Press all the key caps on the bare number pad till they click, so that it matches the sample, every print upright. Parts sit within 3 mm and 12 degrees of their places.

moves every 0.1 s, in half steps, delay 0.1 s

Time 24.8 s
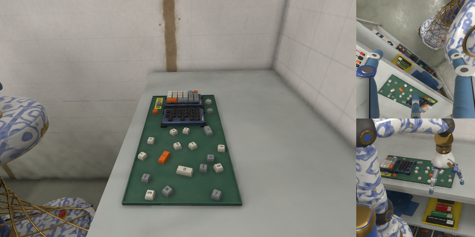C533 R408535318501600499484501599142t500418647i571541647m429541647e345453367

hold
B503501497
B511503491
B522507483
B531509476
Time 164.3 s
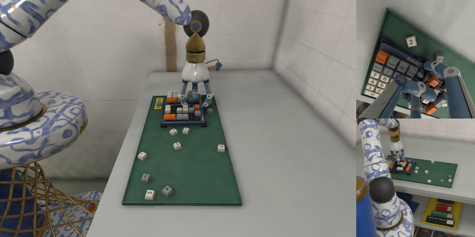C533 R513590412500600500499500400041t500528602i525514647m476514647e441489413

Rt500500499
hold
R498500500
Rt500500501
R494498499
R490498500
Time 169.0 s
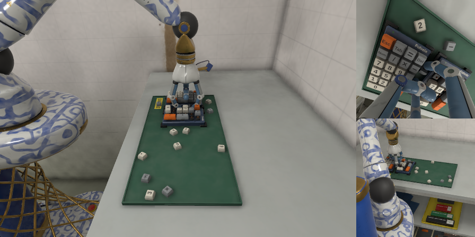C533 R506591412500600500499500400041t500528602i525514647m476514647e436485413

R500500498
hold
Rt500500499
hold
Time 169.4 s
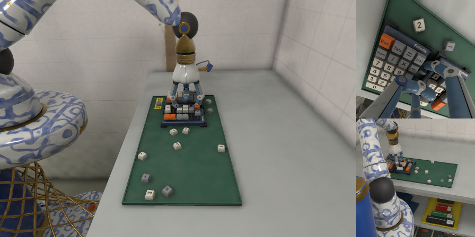C533 R506591411500600500500500400040t500528602i525514647m476514647e436485413

Ri497499500m502499500
hold
Rt500500501m502499500
Ri498499500
hold
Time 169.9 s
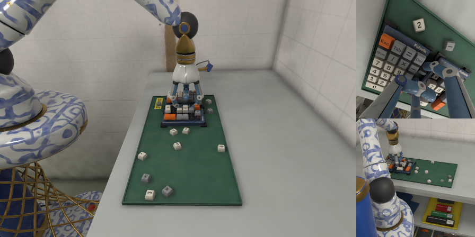C533 R506591411500600500499500400037t500528602i522513647m478513647e436485413

Rt500500499
hold
hold
Rt500500501
hold
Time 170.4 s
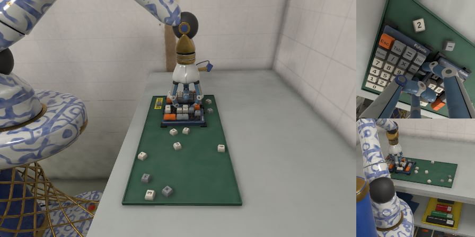C533 R506591411500600500499500400036t500528602i521512647m478513647e436485413

hold
R500500498
R499500496t500500499
hold
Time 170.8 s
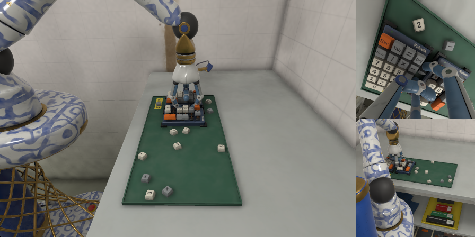C533 R506591411500600500499500400036t500528602i521512647m478513647e436484413

hold
Ri498499500m502499500
Rt500500501i498500500
hold
Ri498499500m502499500
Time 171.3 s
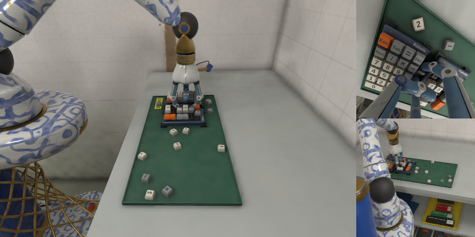C533 R506591411500600500499500400034t500528602i520511647m480512647e436484413

Rt500500499m502499500
Ri498499500
hold
Rt500500501
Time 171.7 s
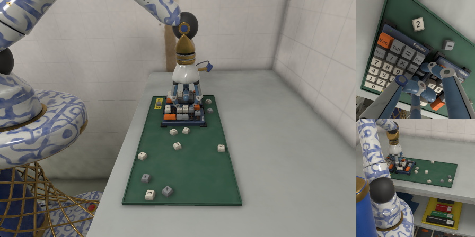C533 R506591411500600500499500400032t500528601i518511647m481511647e436484413

hold
hold
R500498498
R501498496t500500499
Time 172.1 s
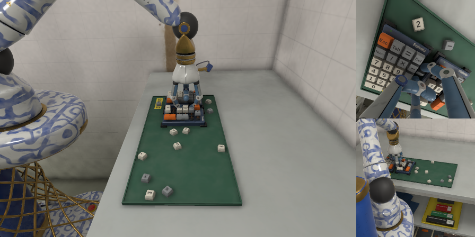C533 R506591411500600500499500400031t500528603i518510647m482510647e436484413

hold
Ri501501500
hold
Rt500500501i502502500
Ri498500500m502499500
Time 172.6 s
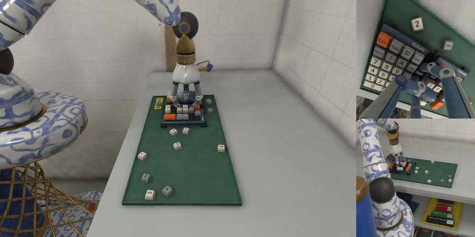C533 R506591410500600500500500400031t500528602i518510646m482510647e436484413

R500500500
Rt500500499i497501500
Ri497501500m502499500
Ri497500500m502499500
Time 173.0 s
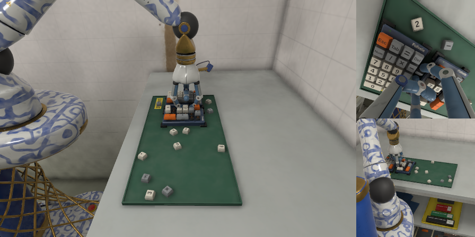C533 R506591410500600500499500400028t500528602i516510646m483510647e436484413

Rt500500501
Ri499498500
hold
Ri501499500
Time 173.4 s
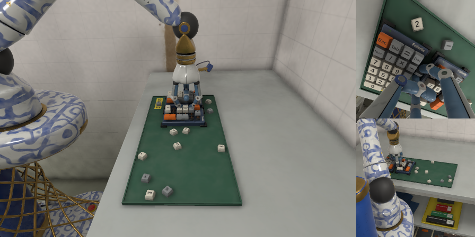C533 R506591410500600500499500400026t500528602i514509646m485509647e436484413

Rt500500499
hold
hold
R500500498
R499500496t500500501
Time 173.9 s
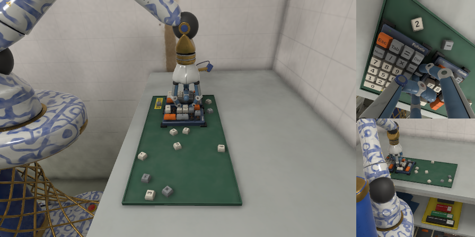C533 R506591410500600500499500400026t500529602i515508646m485509646e436484413

hold
Ri500501500
Rt500500499
Ri501503501
Ri497501500m502499500
Rt500500501
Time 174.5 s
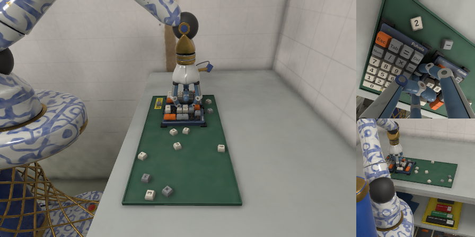C533 R506591410500600500500500400026t500529601i515508647m485509646e436484413

Ri497501500
Ri497501500m502499500
Ri497500500
Rt500500499
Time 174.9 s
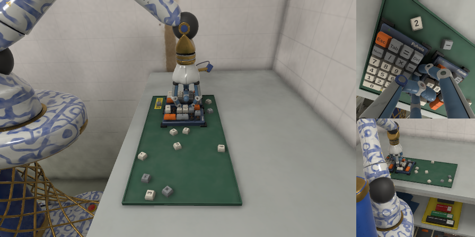C533 R506591410500600500500500400024t500528603i513508647m486508647e436484412

hold
Ri497499499m503500500
hold
Rt500500501i497498499
Rm504500499
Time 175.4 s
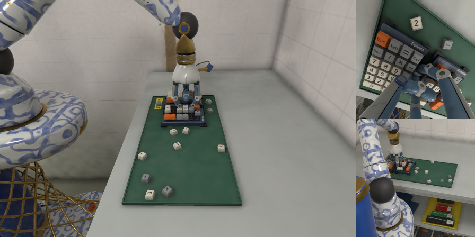C533 R506591410500600500499500400023t500529602i512507647m487507648e436484412

hold
hold
Rt500499500i498499500m502499500
Ri498500500
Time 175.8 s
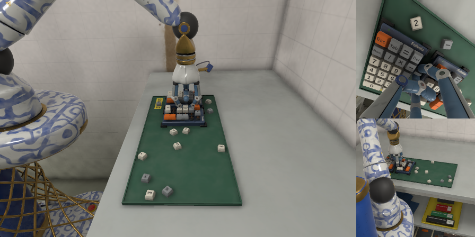C533 R506591410500600500499500400023t500529603i513507647m488507648e436484412

Rt500500499m501498500
Rt500501500m502498500
Ri497501500m503498499
Rt500499500m505499498
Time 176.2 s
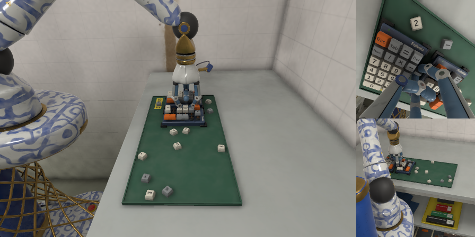C533 R506591410500600500499500400022t500529602i513507648m487506648e436484412

hold
hold
hold
R500498500
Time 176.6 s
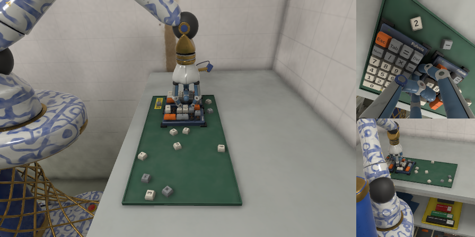C533 R506591410500600500499500400021t500527602i513508649m489506648e436484412

R500496500
R500490500
R500484500
R500480500
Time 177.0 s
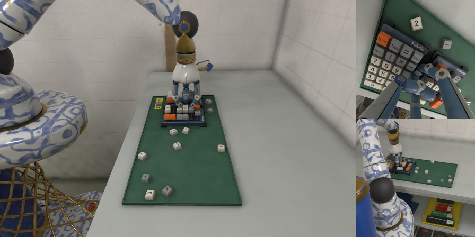C533 R506589410500600500499500400021t500527602i513508649m489506648e436483412

R500480500
R500480500
R500478500
R500478500
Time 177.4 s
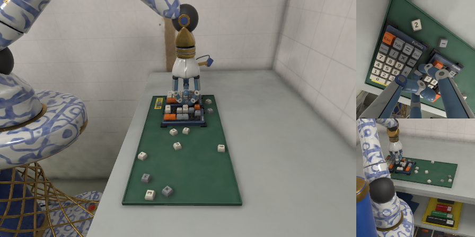C533 R506585410500600500500500400021t500527602i513508649m489506648e434481412

R500480500
R500482500
R500484498
R500488498
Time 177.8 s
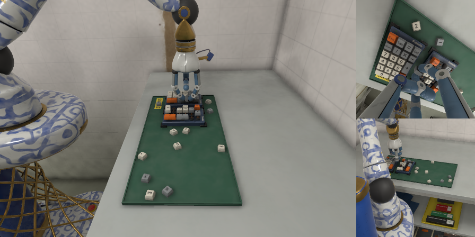C533 R506581410500600500499500400021t500527602i513508649m489506648e433480411

R500492500
hold
hold
hold
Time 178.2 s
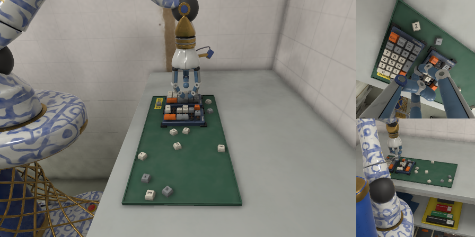C533 R506579410500600500500500400021t500527602i513508649m489506648e433479411

R502500491
R507500478
R513500458
R515500443
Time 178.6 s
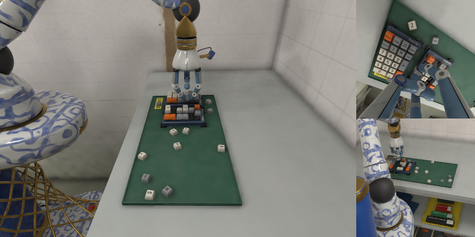C533 R507579405500600500500500400021t500527602i513508649m489506648e434480409

R520498427
R524498418
R525500416
R525500416
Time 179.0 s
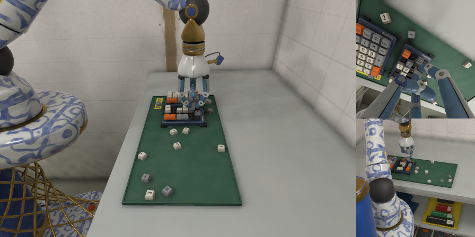C533 R512579388500600500499500400021t500527602i513508649m489506648e440481401

R521500425
R519500434
R514500454
R508500473
